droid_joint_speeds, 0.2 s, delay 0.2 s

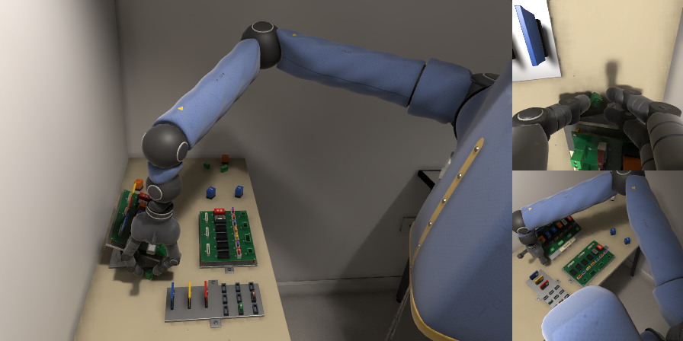R joints 97 9 -111 97 -71 -8 158, 765 92 46, 22 -3 -98, 92 34 19, 19, tips 0 -22 176, 15 20 178, -15 20 178. Torso joints 704. Base. Camera 312 745 748, 25 -84 -47, -94 -32 7

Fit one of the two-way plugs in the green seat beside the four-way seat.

[0.00, -0.10, -0.02, -0.20, -0.12, 0.25, -0.20, 0.87, 0.000, 0.000, 0.000, 0.000, 0.000, 0.000, 0.000, 0.000, 0.000, 0.000, 0.000, 0.000, 0.00]
